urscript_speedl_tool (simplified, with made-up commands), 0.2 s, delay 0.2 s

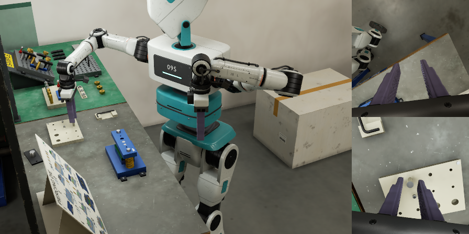R -506 1083 1852, 0 100 0, -1 0 -100, 31. L 70 857 1350, 0 100 0, -2 0 -100, 44. Base. Camera 1994, -1 51 86, 100 2 0

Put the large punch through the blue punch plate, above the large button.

right: speedl(in_tool([0.000, -0.001, 0.003, 0.00, 0.00, 0.00]), a=5)
right: rq_move(255)
left: speedl(in_tool([0.000, 0.000, 0.000, 0.00, 0.00, 0.00]), a=5)
left: rq_move(167)
set_base([0.000, 0.000, 0.00])
